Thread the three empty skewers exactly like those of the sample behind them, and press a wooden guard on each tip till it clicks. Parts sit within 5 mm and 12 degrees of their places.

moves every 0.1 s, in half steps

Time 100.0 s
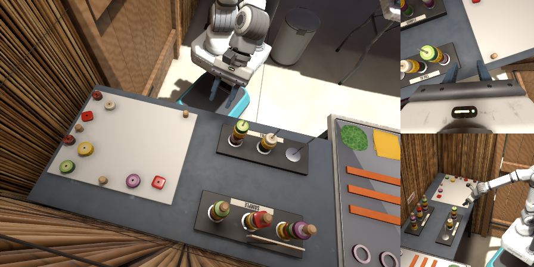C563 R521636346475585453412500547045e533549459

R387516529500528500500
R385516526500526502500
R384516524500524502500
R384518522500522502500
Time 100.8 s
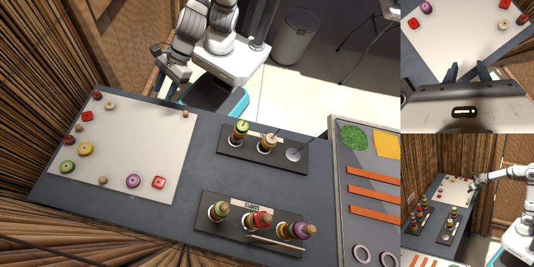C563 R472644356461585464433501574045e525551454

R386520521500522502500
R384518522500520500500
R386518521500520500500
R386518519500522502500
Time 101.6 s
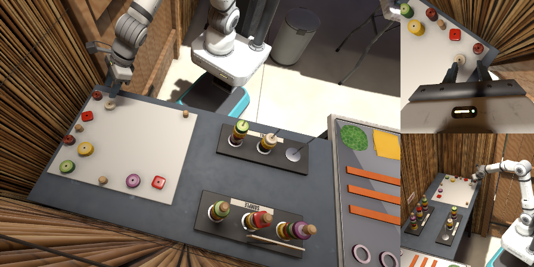C563 R428651364453585476455500589045e506557441

R427512514500514502500
R451506508500508502500
R476500504500504502500
hold
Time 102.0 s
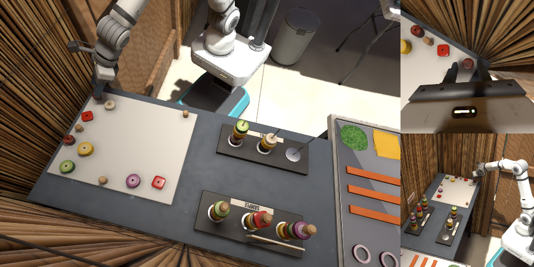C563 R414653367451585480463500593045e500560438

hold
R502500500
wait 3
R502500500
hold
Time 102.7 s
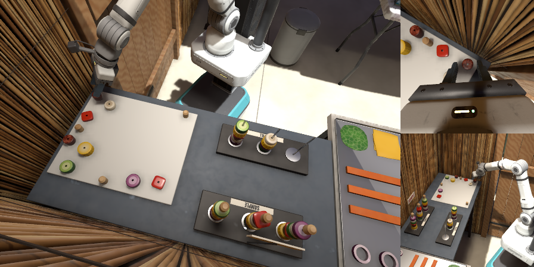C563 R414653367451585481463500593045e500560438

hold
R500500500
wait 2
R493510497
R487522496500500500497
R483534495
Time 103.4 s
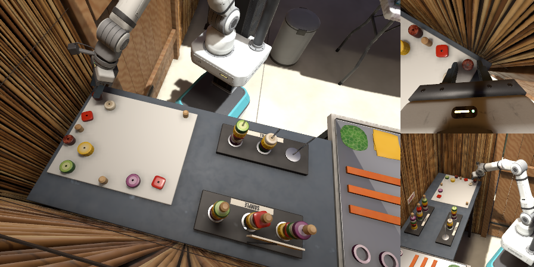C563 R413655366451585481463500593045e499561437

R487536496
R494532499500500500497
R498522500500500500497
R500510500500500500497
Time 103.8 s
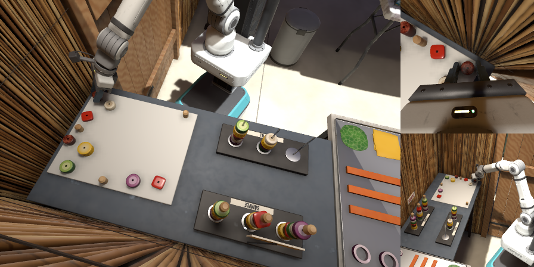C563 R411662366451585481463500593039e496564435

R500504500500500500497
R500500500500500500497
R500500500500500500497
R500498500500500500497
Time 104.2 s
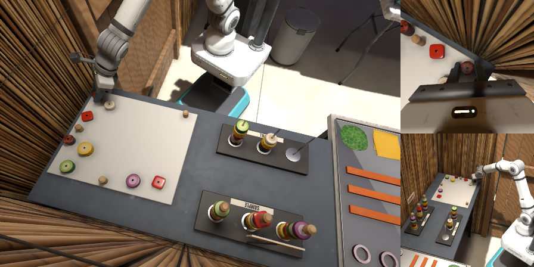C563 R411662366451585481463500593033e496564434

R500498500500500500497
R500496500
R500482500
R504464499
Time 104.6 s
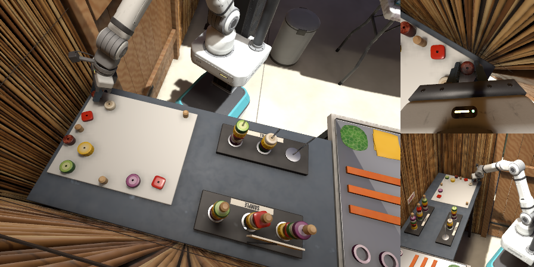C563 R411661366451585481463500593032e496564435

R514442498
R531432491
R558440480500492500500
R581458472500482500500
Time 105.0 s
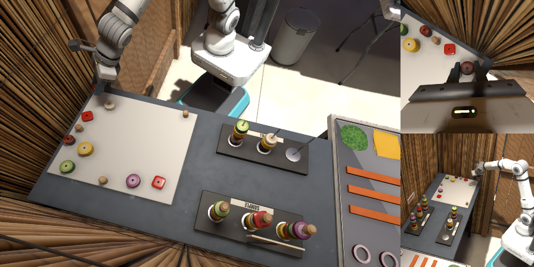C563 R420648363451585479460500592032e502560438

R598472469500478500500
R608474466500478500500
R611474463500480500500
R611474463500480498500
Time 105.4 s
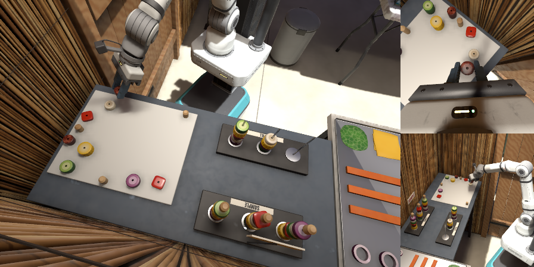C563 R441643356455585472447499585032e513555443

R611476463500480498500
R611476463500478500500
R611476463500478500500
R609474463500480498500
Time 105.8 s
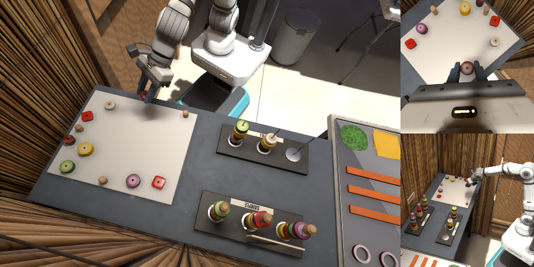C563 R464638349459585466435499576032e521552447

R609474463500480498500
R611476463500480498500
R612476465500478500500
R612474465500478500500
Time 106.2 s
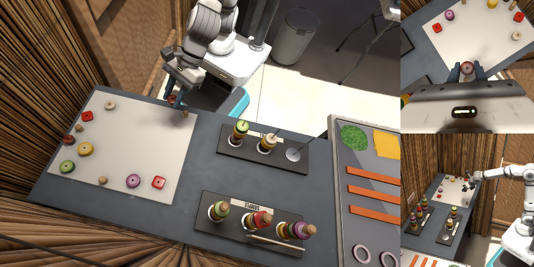C563 R486633342465585460425499566032e527551450

R611474463500480500500
R611474463500480498500
R611474463500480498500
R611476463500478498500
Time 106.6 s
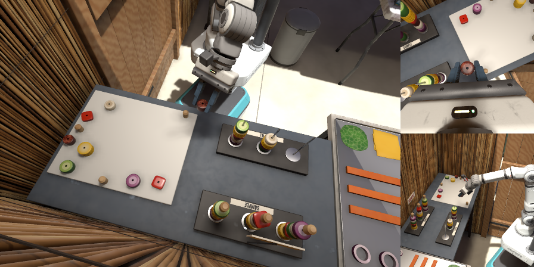C563 R509627335471585456416500555032e531551450

R611476463500478500500
R610476465500478500500
R608478466500474498500
R608480466500472498500
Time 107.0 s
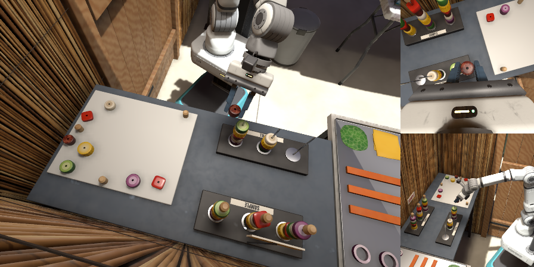C563 R529623328477585452409500542032e535552447

R608486466500476500500
R612494465500484500500
R608502466500486498500
R596508470500486498500
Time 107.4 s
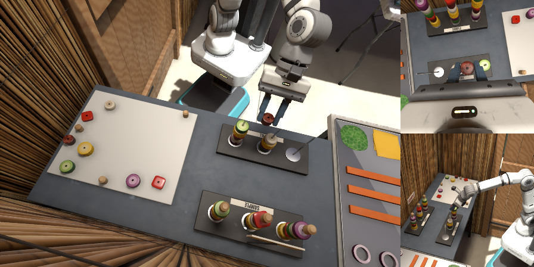C563 R553622321485585450404500528032e540554440

R573510478500488498500
R548508484500492500500
R523504492
hold
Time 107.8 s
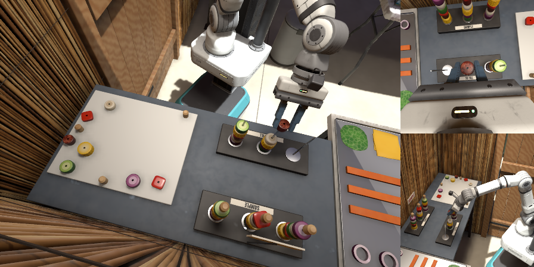C563 R562624318487585449403499524032e544556436

hold
hold
R500500500
R500502500
R500508500
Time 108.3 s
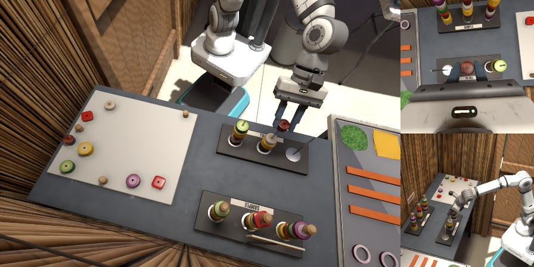C563 R562624318487585449403500524032e544556436

R500514498
R500520498
R498530500
R498542502
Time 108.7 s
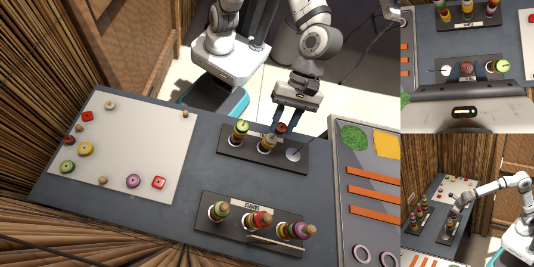C563 R562629318487585449403500524032e544556435

R500552500
R502558500
R502550500
R500534502
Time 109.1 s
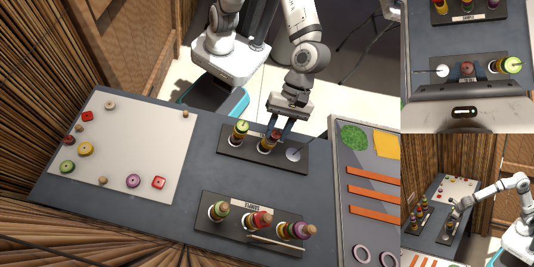C563 R562639318487585449403500524032e545558432

R500518500500500498511
hold
hold
hold
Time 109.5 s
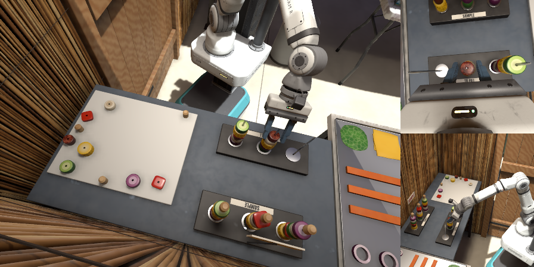C563 R562641318488585449403500524043e545558432

hold
hold
R502486510
R503470520
R503450530
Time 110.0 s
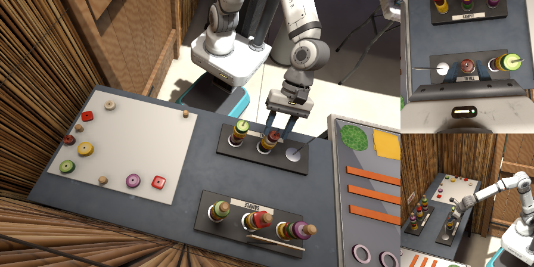C563 R562638320488585449403500524043e544557434

R500442535500500502509
R490450526
R480464515500502500500
R466474506
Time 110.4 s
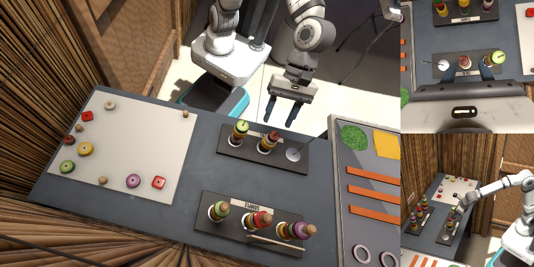C563 R561628325487585449403500524052e542554441

R452474504500504500500
R429472498500504500500
R409474491500506500500
R395488479500508500500
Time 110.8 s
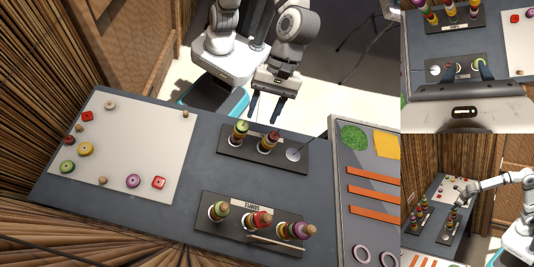C563 R545623324486585449404500527052e538553443

R393506469500510500500
R398528460500510502500
R403538455500508502500
R407544453500508502500
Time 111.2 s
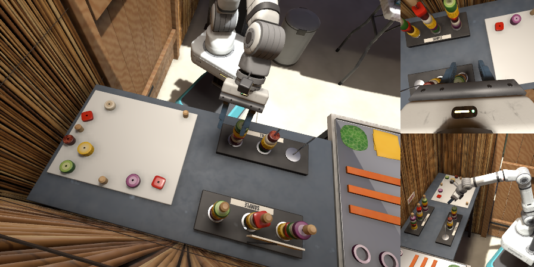C563 R524628316482585450406500533052e534555437

R408548451500508500500
R408548451498508500500
R408548451498508500500
R408548451500506500500
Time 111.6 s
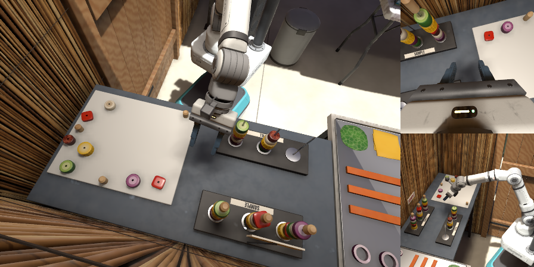C563 R506638305480585451408500538052e528561424

R408548451500506500500
R409546452500508502500
R411546452498508502500
R415544453498506500500
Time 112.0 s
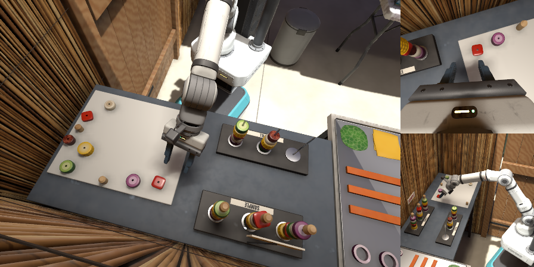C563 R490646297478585452409500542052e521570412

R422540458498506500500
R440528470
R464518480500504500500
R482508491
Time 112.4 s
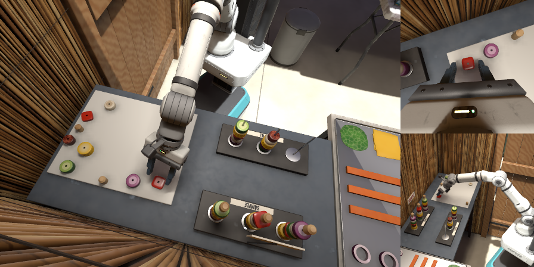C563 R477653289476585453411500545052e514578404

hold
hold
hold
hold
R497508494
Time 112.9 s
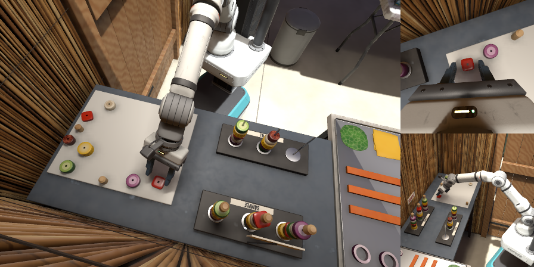C563 R477653289476585453411500546052e514578403

R494520489500500500497
R494532487
R494538491
R497530494498500500497
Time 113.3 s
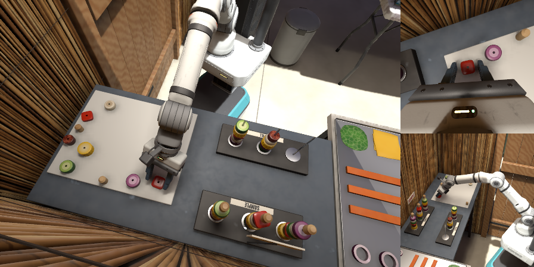C563 R476658287476585453411500546049e513582401

R498524498
R500510500500500500497
hold
R500498500500500500497
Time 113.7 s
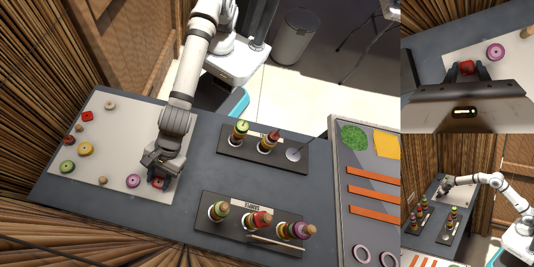C563 R475662287476585453411500546043e513583400

hold
R500500500500500500497
hold
R500500500500500500497
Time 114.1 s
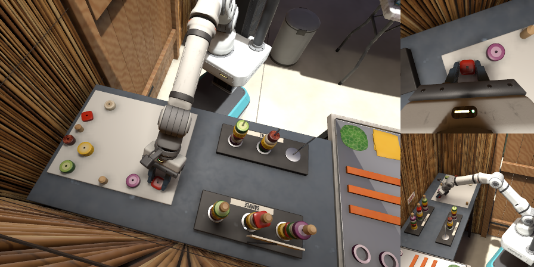C563 R475662287476585453411500546037e513583400

hold
R501490504
R504476510500504500497
R509454519500508500500
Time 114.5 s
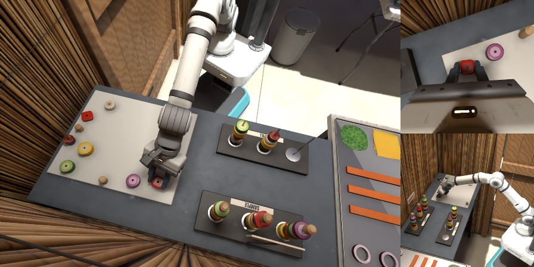C563 R475661287476585453411500546036e513582401

R521436527500510500500
R542430531
R568438533500498500500
R589450532500492500500
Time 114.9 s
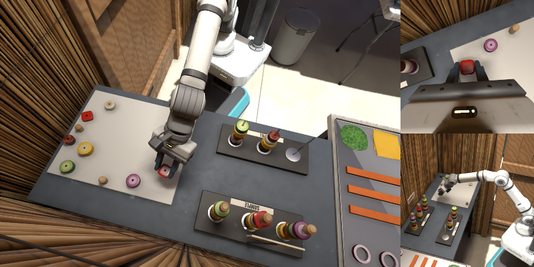C563 R481649293474585454413500550035e518573408

R599458532500490500500
R603462531500490500500
R603462531502490500500
R603462531502490500500
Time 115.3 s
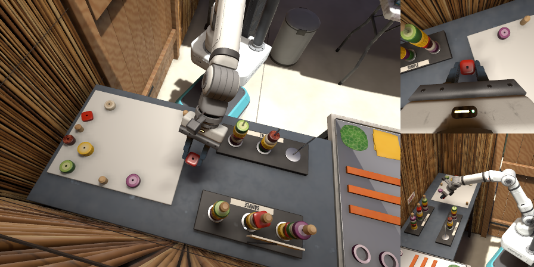C563 R504640300477585452410500543035e527565417

R601462532500488500500
R600462530500488500500
R600462530500490500500
R602462529502490500500
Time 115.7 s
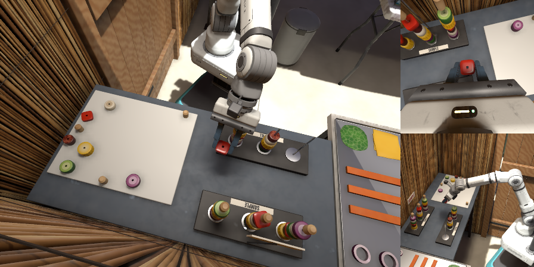C563 R524632306480585450407500536035e534560426

R603462531500490500500
R603462531500488498500
R603464531500488498500
R598472530502488500500
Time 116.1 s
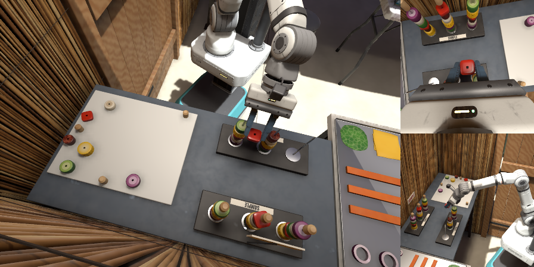C563 R542625312484585449405500530035e539557433

R594484529500490500500
R577498525500494500500
R554506519500496500500
R530508509
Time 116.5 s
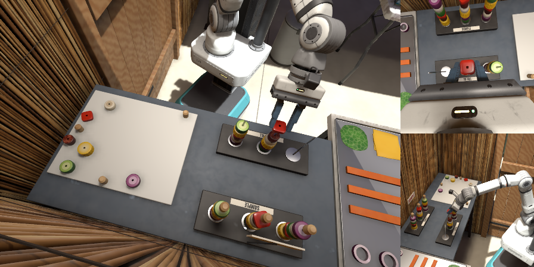C563 R561623318487585448403499524035e543556436

R513504504
hold
hold
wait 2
R500504500
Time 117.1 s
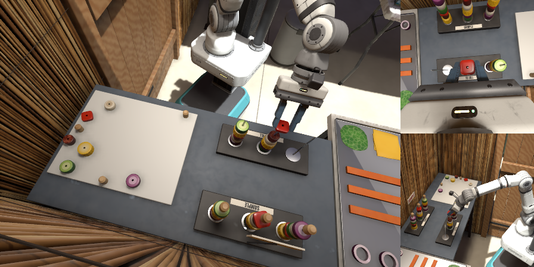C563 R562623318487585448403500524035e544556436

R500512500
R500520500
R498526500
R500538500
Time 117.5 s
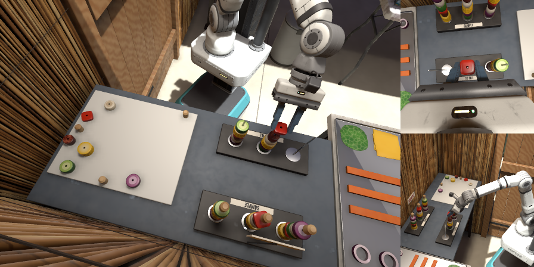C563 R562627318487585449403500524035e544556436

R500548500
R500544500
R500528500500500498512
R500512502
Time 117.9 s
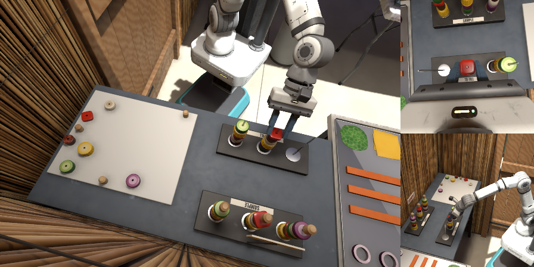C563 R562635318487585448403500524035e544557434

hold
R500500500
hold
hold
hold
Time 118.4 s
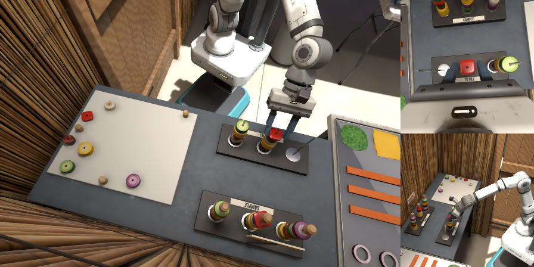C563 R562636318488585448403500524047e544557434

R502486510
R503470518
R501450528
R493444530500500502509
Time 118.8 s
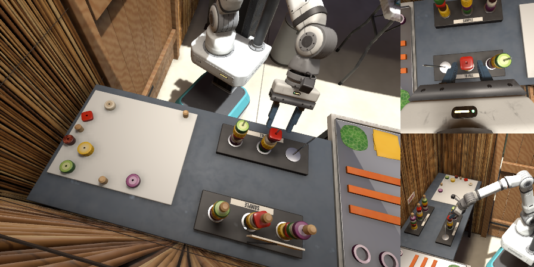C563 R562630322488585448403500524047e543555438

R465452522500504500500
R435466509500510500500
R406478498502512500500
R393482494500512500500
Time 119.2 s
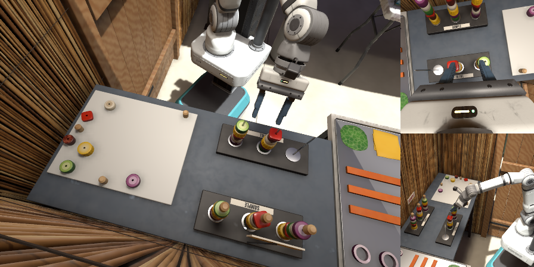C563 R548622324485585450404500529056e540553443

R387488493500512500500
R383494493500514502500
R385502491500512502500
R385506493500512500500
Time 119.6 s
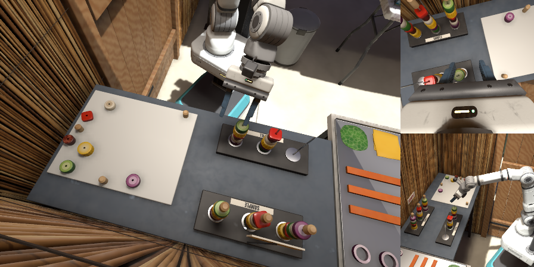C563 R525621322480585451407500537056e534553442

R385512493500516500500
R387518493500520500500
R387526493500518502500
R387530493500516502500
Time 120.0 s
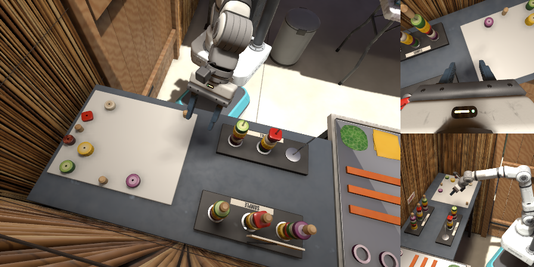C563 R502626320475585454412500548056e529555438

R389534492500516502500
R391536492500516500500
R391534494498514500500
R391534494498514500500
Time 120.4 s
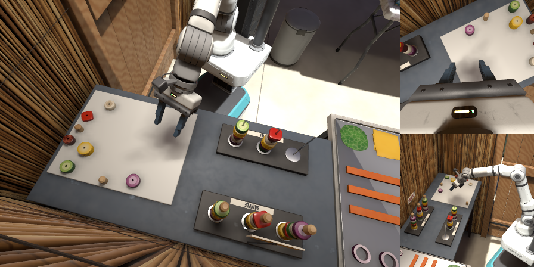C563 R482632319471585456417500556056e522558432

R391534494500514502500
R391536492500516502500
R390536494500516500500
R390534494500514500500
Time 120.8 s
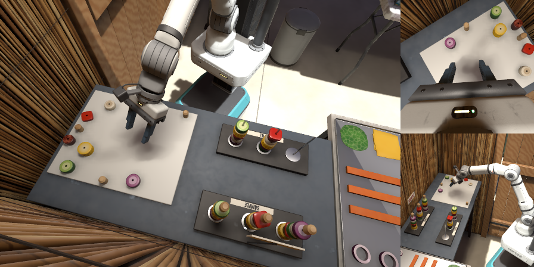C563 R457640317466585460424500566056e513563424

R390534494500514500500
R391534492500514502500
R391534494498514502500
R393534494498514502500
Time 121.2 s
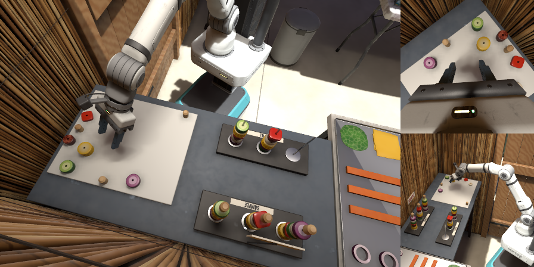C563 R435647316462585464431500572056e503571416

R398532495500514500500
R408530495500512500500
R430522496500510500500
R455514497
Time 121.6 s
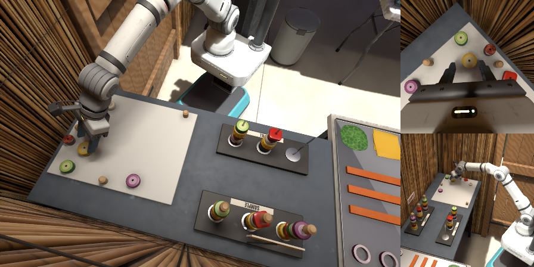C563 R418653315460585467437500578056e492581410

R479504497498504502500
hold
hold
hold
R500500502
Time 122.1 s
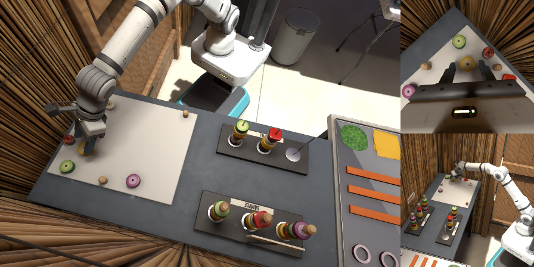C563 R417653314458585467438500578056e491583410

R498504498
R491514493
R488528490502500500497
R488538492
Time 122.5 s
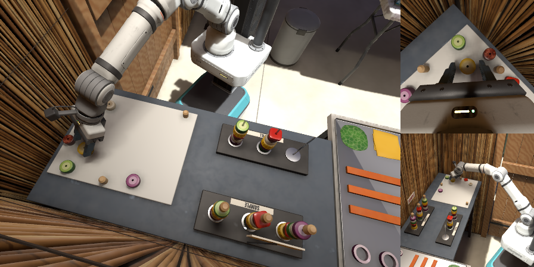C563 R415657313459585468438500578053e490585408

R493534493
R496526499498500500497
R498516500
R500506502500500500497
